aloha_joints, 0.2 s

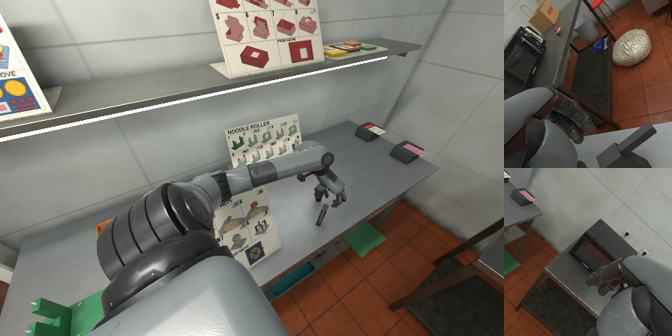R joints 45 99 -13 100 -86 83 -159, 511 -331 586, 0 0 -100, 100 0 0, 96, tips 17 -13 122, 29 106 123, 6 107 125, -18 107 121. L joints 24 45 -20 87 74 -68 -52, 605 279 166, 9 5 -99, -41 91 1, 47, tips 17 -15 124, 26 -78 125, 6 -79 125, -13 -40 66. Torso joints 857. Base. Head 54 43. Camera 99 67 767, 42 60 -68, 81 -58 0
[0.421, 0.784, -0.355, 1.518, 1.290, -1.180, -0.912, 0.49, 0.017, -0.015, 0.124, 0.026, -0.078, 0.125, 0.006, -0.079, 0.125, -0.013, -0.040, 0.066, 0.794, 1.728, -0.229, 1.744, -1.494, 1.450, -2.777, 1.00, 0.017, -0.013, 0.122, 0.029, 0.106, 0.123, 0.006, 0.107, 0.125, -0.018, 0.107, 0.121, 0.857, 0.000, 0.000, 0.000, 0.951, 0.749]

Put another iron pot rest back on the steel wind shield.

[0.425, 0.762, -0.371, 1.492, 1.276, -1.157, -0.924, 0.49, 0.017, -0.015, 0.124, 0.026, -0.078, 0.125, 0.006, -0.079, 0.125, -0.013, -0.040, 0.066, 0.796, 1.728, -0.229, 1.746, -1.494, 1.451, -2.775, 1.00, 0.017, -0.013, 0.122, 0.029, 0.106, 0.124, 0.006, 0.107, 0.125, -0.018, 0.107, 0.121, 0.857, 0.000, 0.000, 0.000, 0.951, 0.749]
